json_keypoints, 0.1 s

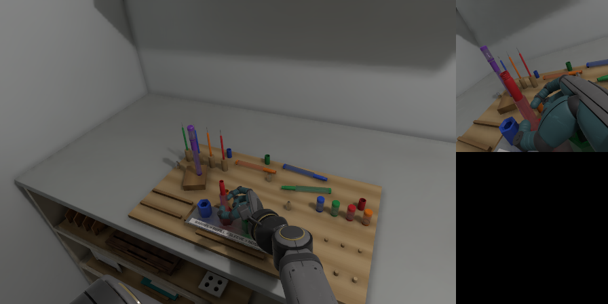R 402 41 881, -6 93 -35, 100 6 -2, 13, tips 15 21 91, 15 55 92, 5 37 55. Base. Camera 23 -215 1354, 69 42 -59, 46 -89 -9
{"arm": {"points": [409.7, -71.2, 923.1, 385.8, 39.9, 881.0, 418.2, 41.8, 880.3], "thumb": [14.9, 20.8, 90.6], "index": [15.3, 55.0, 91.7], "middle": [5.0, 36.9, 54.8]}, "base": [0.0, 0.0, 0.000]}

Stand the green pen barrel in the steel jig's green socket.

{"arm": {"points": [409.6, -71.1, 923.1, 385.5, 39.9, 881.2, 418.3, 41.8, 880.4], "thumb": [14.2, 21.7, 90.4], "index": [14.7, 57.5, 91.7], "middle": [5.0, 36.4, 59.7]}}
